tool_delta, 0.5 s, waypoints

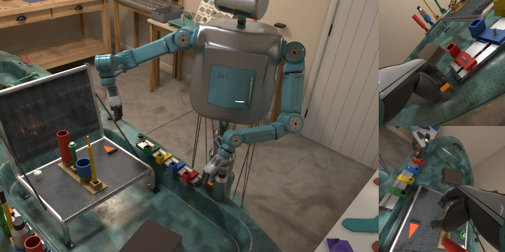R -268 819 1295, -14 95 27, 43 30 -85, 44, tips 15 17 125, 23 76 125, 7 76 126. L 158 1060 1151, 0 100 -1, 68 0 73, 28, tips 15 -25 124, 24 -68 125, 7 -68 125. Base. Camera 1066, 4 55 83, 100 -6 0

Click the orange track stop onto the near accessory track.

R500500500500500500499t500500500i500500500m500500500 L500500500500500500484t500492500i500509500m500509500 B500500500
